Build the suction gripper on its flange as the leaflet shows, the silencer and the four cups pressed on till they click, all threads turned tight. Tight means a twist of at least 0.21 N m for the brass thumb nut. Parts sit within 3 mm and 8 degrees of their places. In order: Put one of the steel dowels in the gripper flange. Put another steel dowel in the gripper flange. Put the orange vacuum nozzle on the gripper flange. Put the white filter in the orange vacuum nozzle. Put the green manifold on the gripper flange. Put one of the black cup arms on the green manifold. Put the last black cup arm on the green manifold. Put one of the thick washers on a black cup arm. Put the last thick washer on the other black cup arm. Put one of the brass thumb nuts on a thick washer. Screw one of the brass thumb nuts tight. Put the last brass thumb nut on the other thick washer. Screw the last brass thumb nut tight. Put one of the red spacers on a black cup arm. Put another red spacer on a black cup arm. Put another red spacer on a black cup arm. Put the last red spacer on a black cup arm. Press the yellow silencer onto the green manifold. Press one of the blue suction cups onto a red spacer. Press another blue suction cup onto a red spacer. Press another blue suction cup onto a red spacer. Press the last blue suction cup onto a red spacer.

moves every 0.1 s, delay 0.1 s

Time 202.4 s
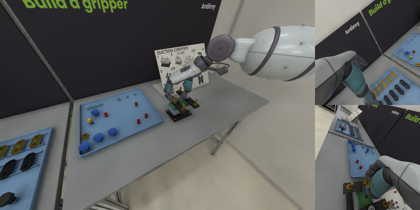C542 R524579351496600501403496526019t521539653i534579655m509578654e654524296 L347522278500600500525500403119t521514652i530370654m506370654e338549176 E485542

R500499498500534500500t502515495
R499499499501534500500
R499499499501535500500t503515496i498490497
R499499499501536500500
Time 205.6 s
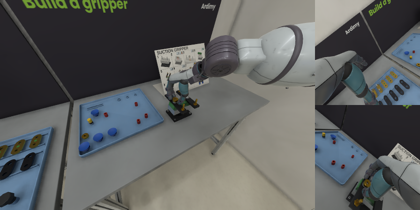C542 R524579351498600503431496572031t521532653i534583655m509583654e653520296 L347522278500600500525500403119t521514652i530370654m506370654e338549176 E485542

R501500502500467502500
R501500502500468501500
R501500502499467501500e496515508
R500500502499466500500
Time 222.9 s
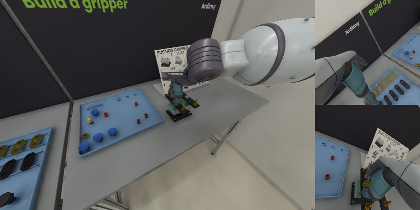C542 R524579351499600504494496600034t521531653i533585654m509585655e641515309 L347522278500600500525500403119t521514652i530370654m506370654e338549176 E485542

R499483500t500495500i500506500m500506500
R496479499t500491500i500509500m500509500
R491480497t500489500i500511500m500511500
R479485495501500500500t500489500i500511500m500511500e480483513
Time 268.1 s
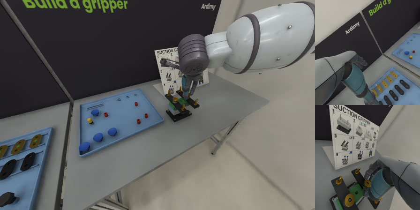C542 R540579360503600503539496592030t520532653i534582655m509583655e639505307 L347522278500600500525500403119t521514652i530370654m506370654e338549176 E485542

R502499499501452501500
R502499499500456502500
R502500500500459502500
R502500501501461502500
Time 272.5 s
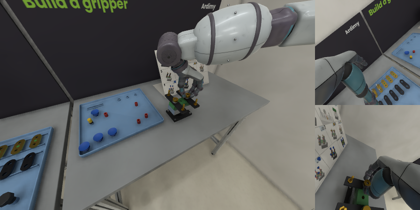C542 R540579360504600501598496520018t520539653i534577654m509577654e616501324 L347522278500600500525500403119t521514652i530370654m506370654e338549176 E485542

hold
R501500502499499500500t504514496i499494498
R501500502499497500500t502506498i499497499m500497499
R500500501500489500500t500500501i500501500m500501500
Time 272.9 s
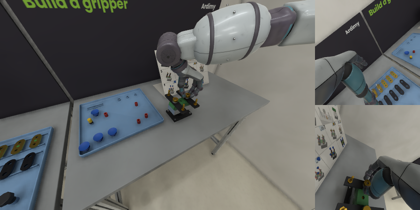C542 R540579360504600501598496522019t520538653i533577654m509577654e617501324 L347522278500600500525500403119t521514652i530370654m506370654e338549176 E485542

R500500501500480500500t500499500
R501500500500470500500i500501500m500501500e521500486
R501500499501461500500t500500499i500501500m500501500
R501500498501455500500t500499500i500502500m500502500e542509472
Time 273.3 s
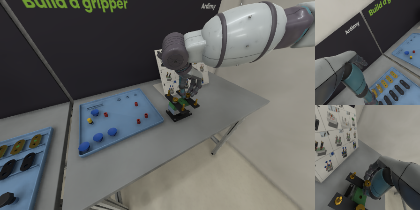C542 R540579360504600502580496560023t521535653i533579654m509579655e625502318 L347522278500600500525500403119t521514652i530370654m506370654e338549176 E485542

R502500498501451500500t500497500i500503500m500504500
R502500498501449501500i500503500e555523457
R502500498500449501500t500498500m500502500
R502499498501451501500m500501500e549532453
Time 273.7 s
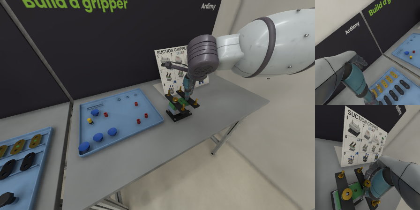C542 R540579360502600503519496598029t521533653i533582654m509583655e645510302 L347522278500600500525500403119t521514652i530370654m506370654e338549176 E485542

R502500500501454502500i500501500
R502500500500458502500t501500500
R502500500500461502500
R502500501500462502500
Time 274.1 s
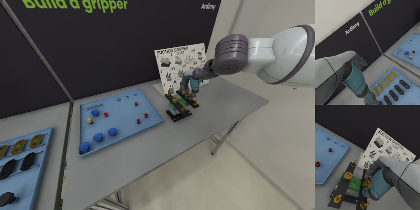C542 R541579360500600504457496590030t521533653i533583654m509583655e659522288 L347522278500600500525500403119t521514652i530370654m506370654e338549176 E485542

R502501501500464502500
R501500502500465502500e506515493
R501500502500466501500
R501501501499466501500
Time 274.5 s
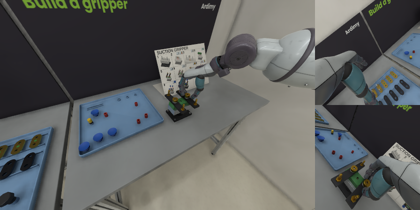C542 R541579360497600503418496557030t521533653i533583654m509583655e661527285 L347522278500600500525500403119t521514652i530370654m506370654e338549176 E485542

R500500501499466501500
R500500502499466501500
R500501502499469500500
R499501501499475500500
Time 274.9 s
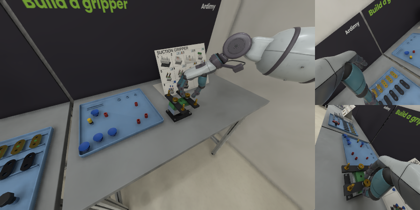C542 R541579360496600502401496511030t521533653i533583654m509583655e658527290 L347522278500600500525500403119t521514652i530370654m506370654e338549176 E485542

R499500500499486500500
R499500500499495500500
hold
hold
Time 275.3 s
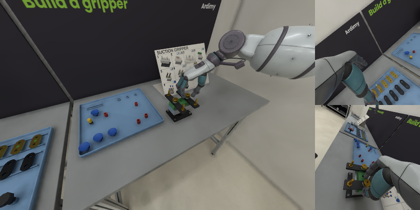C542 R541579360495600500400495498030t521533653i533583654m509583655e656527293 L347522278500600500525500403119t521514652i530370654m506370654e338549176 E485542

R500500500499502500500t500502500i500499500m500498500
R500500500500503500500t500505500i500496500m500495500
R500500500500504500500m500495500e502496496
R500500499500506500500t500504500i500496500m500495500
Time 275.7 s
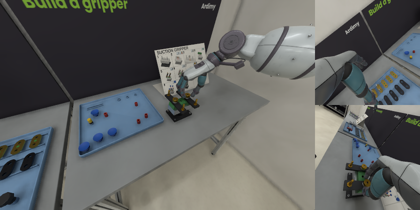C542 R541579360495600500400495502023t521536653i534580654m509579655e656526292 L347522278500600500525500403119t521514652i530370654m506370654e338549176 E485542

R501499499500512500500t500504500i500501500m500495500
R501499500500519500500t500503499i500499500m500498499
R501500499500526500500t501509497i499496498m500496497
R500500498500531500500t502515495i499491498m499492496
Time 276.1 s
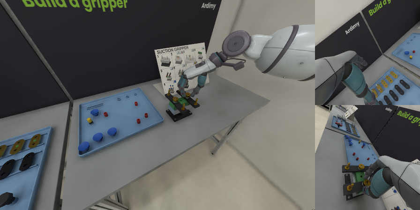C542 R541578360496600501404496528020t521538653i534580654m509578655e659527288 L347521278500600500525500403119t521514652i530370654m506370654e338548176 E485542

R500500498500533501500t502515496
R499499498501534501500m499491497
R499499498501535500500i499492498
R499499499500535500500
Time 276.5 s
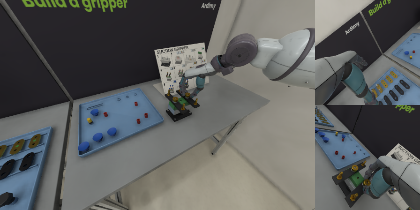C542 R541578360497600503435496576018t521540653i534579654m508577654e662528284 L347521278500600500525500403119t521514652i530370654m506370654e338548176 E485542

R499500499500536500500t503514496
R499500499501537499500
R498500499501541499500
R498500500500544499500
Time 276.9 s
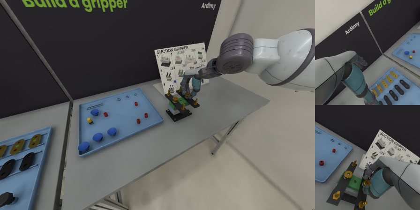C542 R541578360498600504487496599018t521540653i534579654m508576654e657525291 L347521278500600500525500403119t521514652i530370654m506370654e338548176 E485542

R498500500500547499500
R498500501500549499500
R498500502499550499500e448480550
R497500502499550498500e445476547
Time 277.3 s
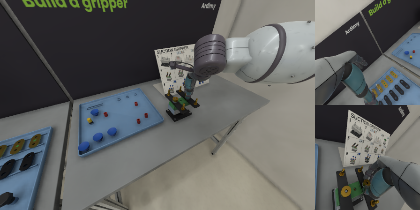C542 R541578360500600503547497588018t521539653i534578654m508576654e641518310 L347521278500600500525500403119t521514652i530370654m506370654e338548176 E485542

R497500502499550498500e444463538
R498500503499550498500e445457529
R499500503499544498500e454463520
R500500503499533498500e465475513
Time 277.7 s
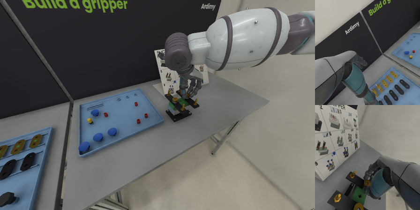C542 R540579360502600502593497537018t520539653i534577654m508576654e621504322 L347522278500600500525500403119t521514652i530370654m506370654e338549177 E485542

R500500502499520498500
R500500502
hold
Rt505516496m501494498
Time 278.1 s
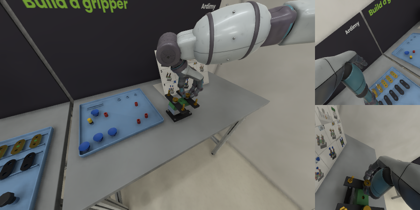C542 R540579360504600501598496520018t520539653i534577654m508576654e616501324 L347522278500600500525500403119t521514652i530370654m506370654e338549177 E485542

Rt504515496m501495498
R500500502500499500500t502507498i499497499m500498499
R500500502500498500500t499500500i500501500m499500500
R501500502500492500500t500499500
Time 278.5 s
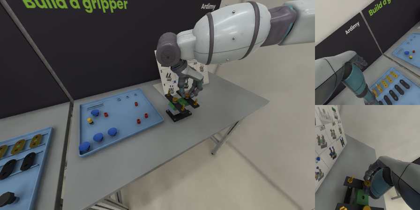C542 R540579360504600501598496521019t520538653i534578654m508577654e616501324 L347522278500600500525500403119t521514652i530370654m506370654e338549177 E485542

R500500501500484500500i500501500m500501500e509497493
R500500500500473500500t501500500i500501500
R501500498500463500500t501499500i500502500m500502500e530503481
R501500498501456500500t500497499i500504500m500504499
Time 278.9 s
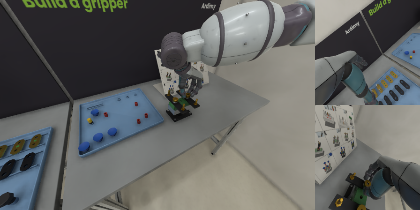C542 R540579360504600502583496556023t520536653i534579654m508578655e624500318 L347522278500600500525500403119t521514652i530370654m506370654e338549176 E485542

R502500498501452501500t500497499i500503500e549514466
R502500498501450501500t500498500
R502499498501449501500i500501500m500502500e554529455
R502500499501451501500t501500501m501501501
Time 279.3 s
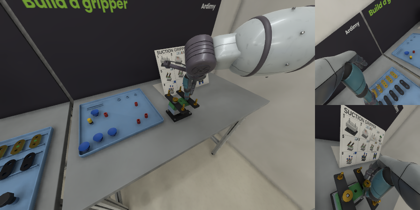C542 R540579360502600503525496597029t520533653i534582654m508582654e644508304 L347522278500600500525500403119t521514652i530370654m506370654e338549176 E485542

R502500500501453502500m501501501e545533454
R502500500500456502500i500501500
R502500500500460502500e528534468
R502500501500462502500
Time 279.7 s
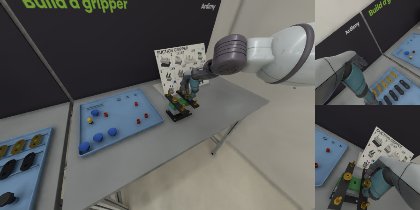C542 R541579360500600504461496592030t521533653i534583654m509583655e658521289 L347522278500600500525500403119t521514652i530370654m506370654e338549177 E485542

R502501501500464502500
R501500502500465502500
R501500502500466501500
R501500502499466501500e499510505
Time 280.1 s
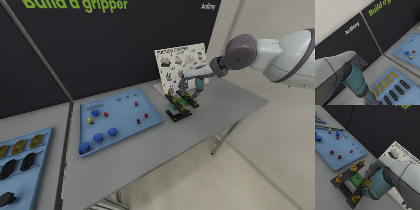C542 R541579360498600504420496560030t521533653i534583654m509583655e662526284 L347522278500600500525500403119t521514652i530370654m506370654e338549176 E485542

R500501501499466501500
R500502501499466501500
R500500502499468501500
R499500501499472500500
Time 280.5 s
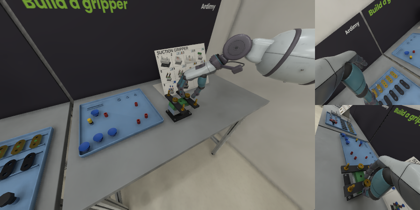C542 R541579360495600502401495514030t521533653i534583654m509583655e658529290 L347522278500600500525500403119t521514652i530370654m506370654e338549176 E485542

R499500501499482500500
R499500500
hold
hold
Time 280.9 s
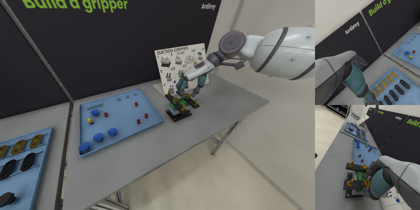C542 R541579360495600500400495498030t521533653i534583654m509583655e656529293 L347522278500600500525500403119t521514652i530370654m506370654e338549176 E485542

R500500500499501500500t500502500m500499500
R500500500499503500500t500505500i500497500m500495500
R500500500500504500500t500505500i500496500
R500500500500506500500t500505500m500495500
